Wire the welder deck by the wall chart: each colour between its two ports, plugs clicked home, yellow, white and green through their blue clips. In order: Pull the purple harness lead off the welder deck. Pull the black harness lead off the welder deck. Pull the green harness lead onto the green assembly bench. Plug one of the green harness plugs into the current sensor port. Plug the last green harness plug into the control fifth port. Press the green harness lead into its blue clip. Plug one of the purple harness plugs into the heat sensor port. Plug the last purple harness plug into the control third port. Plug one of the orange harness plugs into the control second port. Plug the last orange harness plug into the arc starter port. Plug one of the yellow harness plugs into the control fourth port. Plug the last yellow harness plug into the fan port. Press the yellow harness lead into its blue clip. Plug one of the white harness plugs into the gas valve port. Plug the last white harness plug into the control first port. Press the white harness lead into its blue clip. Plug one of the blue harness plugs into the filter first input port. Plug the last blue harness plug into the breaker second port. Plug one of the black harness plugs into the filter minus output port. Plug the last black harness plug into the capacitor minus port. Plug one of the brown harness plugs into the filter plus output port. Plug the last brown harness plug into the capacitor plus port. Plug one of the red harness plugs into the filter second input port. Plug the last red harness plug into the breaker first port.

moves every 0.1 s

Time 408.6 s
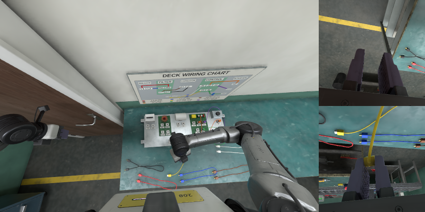C569 R535669236522590463586500551013e605627267 L388631261500600500600500508024e353561191 E496569

R521499522507467505500e508476518
R525503527508468508500
R530507532509470511500
R534513537510478515500
R537519540511487519500e562466464
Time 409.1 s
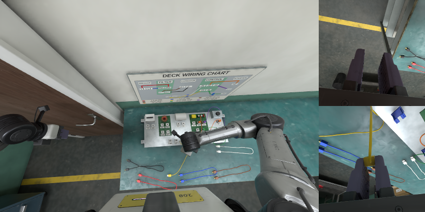C569 R548672251519598489548500588013e619612270 L388631261500600500600500508024e353561191 E496569

R538524540512499521500e560468453
R537528538514510522500e551471450
R533528532515519521500
R528526524514525519500
R523522515513529516500
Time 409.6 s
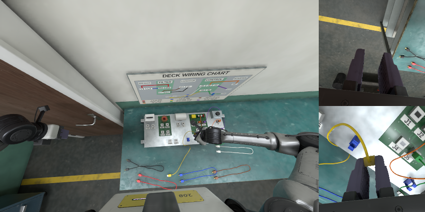C569 R566685269485598513564499577013e642600247 L388631261500600500600500508024e353561191 E496569

R518518509513531512500
R514516506513532509500
R511515506512532508500
R508514509511531506500
R507512512510529504500
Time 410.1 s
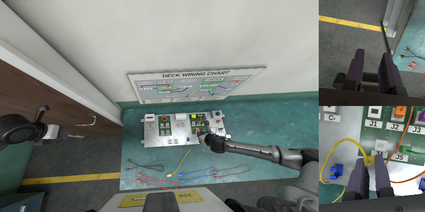C569 R573693274485589543594500533013e644606235 L388631261500600500600500508024e353561191 E496569

R504509513508523502500e491518498
R503506513505517501500
R501503509502509500500
hold
hold
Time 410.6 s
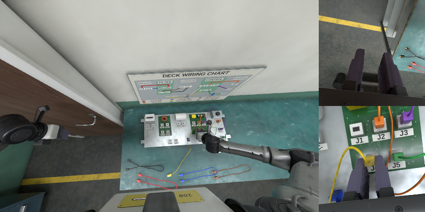C569 R574696279496585553600500508013e641612235 L388631261500600500600500508024e353561191 E496569

R499500500500500500500
hold
R500505499
R500509499
R500510499
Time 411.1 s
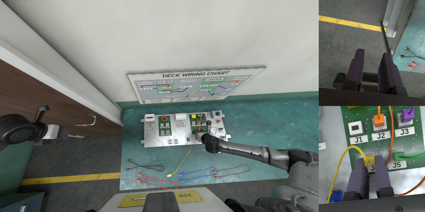C569 R574698278496585553600500508013e641613234 L388631261500600500600500508024e353561191 E496569

R500508500
R501507500
R500506499
R500505500
R500506500
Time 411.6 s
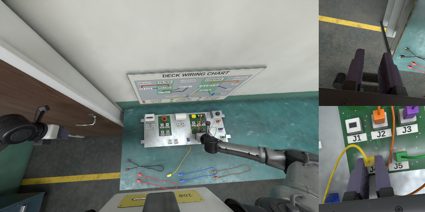C569 R574701278496585553600500508013e640614234 L388631261500600500600500508024e353561191 E496569

hold
hold
hold
R499508500
R499511500
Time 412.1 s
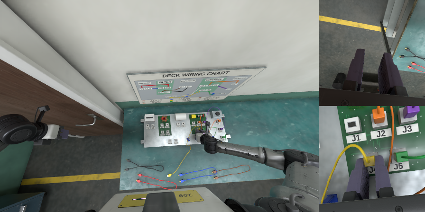C569 R574702278496584553600500508013e639615234 L388631261500600500600500508024e353561191 E496569

R499511500
hold
R499503500
R499499500
R499498500
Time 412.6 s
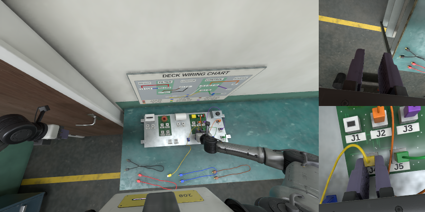C569 R574702278496585553600500508013e639615234 L388631261500600500600500508024e353561191 E496569

hold
hold
R499498500501500500515
hold
hold
R499498500500500501500
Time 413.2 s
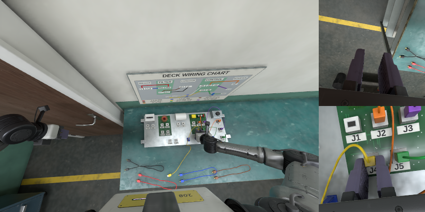C569 R574702278496585553600500508020e639615234 L388631261500600500600500508024e353561191 E496569

hold
hold
R501497498
R501490494
R500481488499501500500
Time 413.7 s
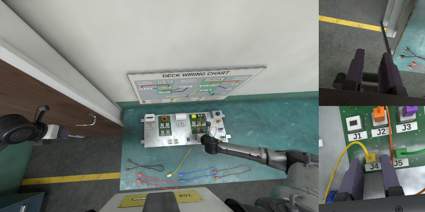C569 R574699277496585553600500507028e640614233 L388631261500600500600500508024e353561191 E496569

R499473484497502500500
R496465480493505500500
R492459478489509500500e508485504
R486463473483513500500e501494510
R478474468477517502500
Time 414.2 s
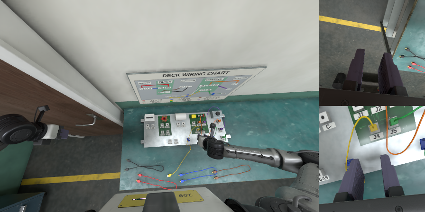C569 R571682267502592539600500495028e644607234 L388631261500600500600500508024e353561191 E496569

R471486464473520504500
R468495462472522506500
R468501462472522508500
R468504461473522511500
R469504460474522513500
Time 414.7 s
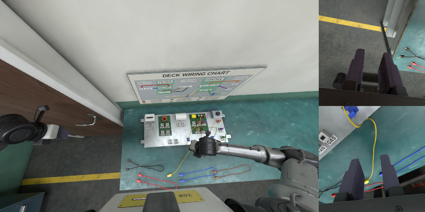C569 R555679245493599488589501455028e637617237 L388631261500600500600500508024e353561191 E496569

R469503458475522515500
R470502458476522517500e501505485
R470501456478522518500e504502480
R471502456480522520500
R470505455481522522500
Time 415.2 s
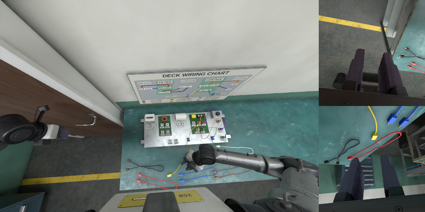C569 R539680222454580461565500424028e638620228 L388631261500600500600500508024e353561191 E496569

R472514460484521522500
R474526467487519521500
R479533476490515517500
R485532486494511512500
R492523494498506507500
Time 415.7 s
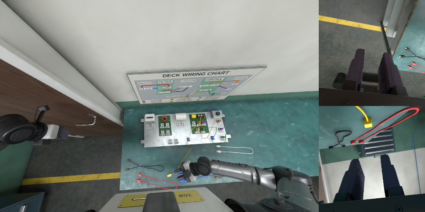C569 R529693209424554464542500409028e635626217 L388631261500600500600500508024e353561191 E496569

R497512498
hold
hold
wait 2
R493505497499502500500
R485511494499503500500
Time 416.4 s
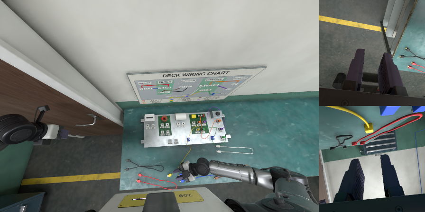C569 R528696209423553465541500409028e633629216 L388631261500600500600500508024e353561191 E496569

R480518492500504500500
R480522493500504500500
R485523496500503500500
R490520497500503500500
R496515499e492507501
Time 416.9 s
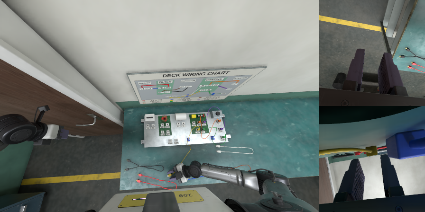C569 R519706206420553470535500406028e624637212 L388631261500600500600500508024e353561191 E496569

R500511499
hold
hold
hold
R501503500500500499472
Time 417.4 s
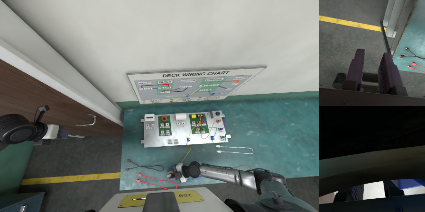C569 R519708205420552470535500406028e623638213 L388631261500600500600500508024e353561191 E496569

hold
hold
hold
hold
hold
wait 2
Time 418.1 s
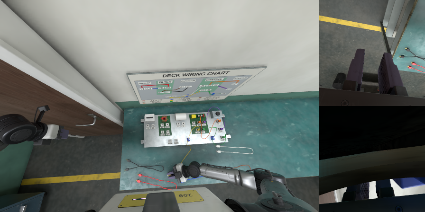C569 R519708206420552471535500406013e623638213 L388631261500600500600500508024e353561191 E496569

R499495499501500497500
R497486498501500495500
R495474499502499493500
R495467501503499491500
R495461505505500488500
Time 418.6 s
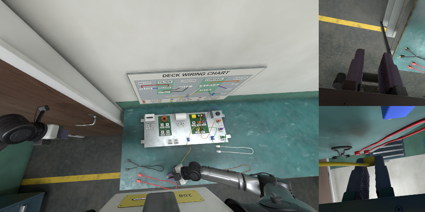C569 R517699205426561471536499407013e625636207 L388631261500600500600500508024e353561191 E496569

R496457510506500485500
R500459521508498480500
R505466533510496475500
R512478544512493472500
R517490550513490471500e473521543
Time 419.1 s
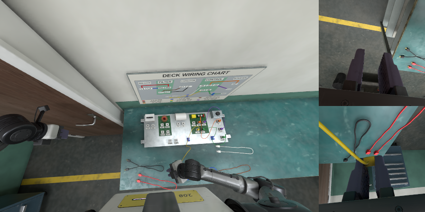C569 R519681218455587481540500408013e619641206 L388631261500600500600500508024e353561191 E496569

R520500553514487471500e474517550
R521505553515486472500e476511549
R518509548516484474500e478507545
R515511543516481476500e480503541
R509513535516477479500e483501536
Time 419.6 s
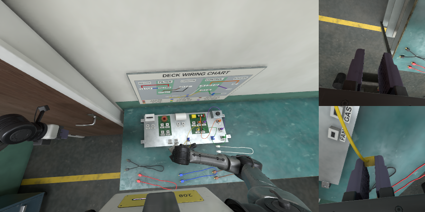C569 R528683243502600503562501422013e607646229 L388631261500600500600500508024e353561191 E496569

R504513527516474482500e486499531
R498514517516472486500e489498525
R493514509514471490500e491497520
R490514506513469493500e494496518
R489514506512468495500e497495517
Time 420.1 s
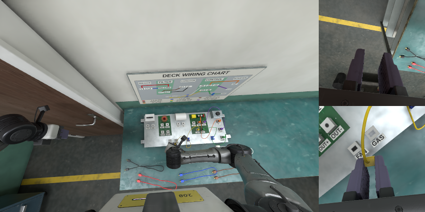C569 R527689252516593532590500457013e601645242 L388631261500600500600500508024e353561191 E496569

R490513508511470497500e500493517
R491511511510473499500e503491517
R494508513507478500500e505490516
R496505512504484500500
R498503507502492500500
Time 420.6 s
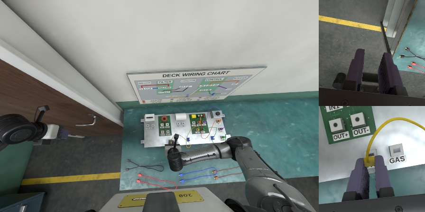C569 R523695257498585552600500503013e602641250 L388631261500600500600500508024e353561191 E496569

hold
R500500500
hold
hold
hold
R500506500
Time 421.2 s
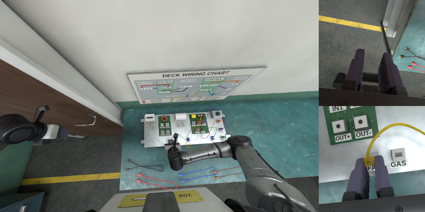C569 R522695258496585553600500507013e602641250 L388631261500600500600500508024e353561191 E496569

R500511500
R500511500
R500508500
R499506500
R499506500
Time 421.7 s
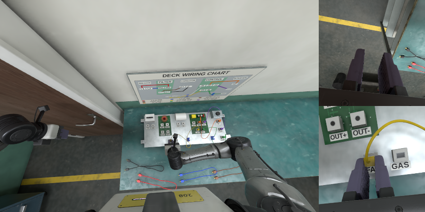C569 R522700258496585553600500507013e602642249 L388631261500600500600500508024e353561191 E496569

R500506500
R501506500
hold
hold
hold
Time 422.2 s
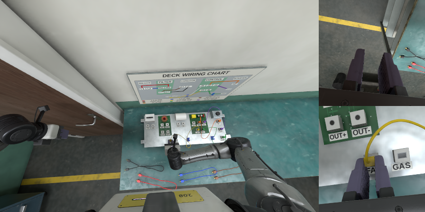C569 R522701258496584554600500507013e602642248 L388631261500600500600500508024e353561191 E496569

R500508500
R500511500
R500511500
hold
R500503500e500498504
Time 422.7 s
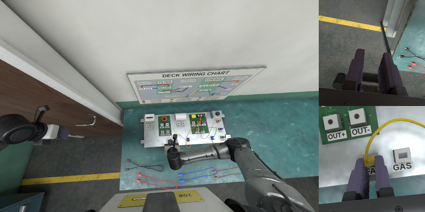C569 R522702258496584554600500507013e601643248 L388631261500600500600500508024e353561191 E496569

R500499500e501497505
R500498500
hold
hold
R500498500500500500513
hold
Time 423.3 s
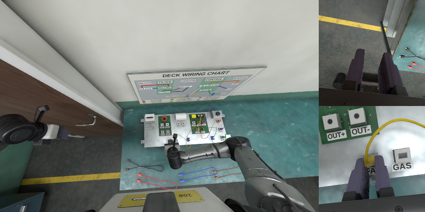C569 R522702258496585552600500507013e601642249 L388631261500600500600500508024e353561191 E496569

hold
hold
hold
hold
R501497497
R501490494
